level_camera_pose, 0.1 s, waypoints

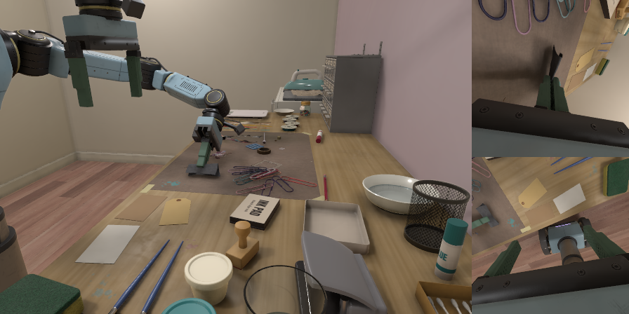R -216 63 523, 0 100 0, -37 0 -93, 110. L -98 282 751, -18 67 -72, -17 -74 -65, 3. Camera 312, -1 33 94, 100 2 0
R446516381500600500463500407110 L476570438482567428483426435003

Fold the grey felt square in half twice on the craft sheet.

L476571440481568429483426434000
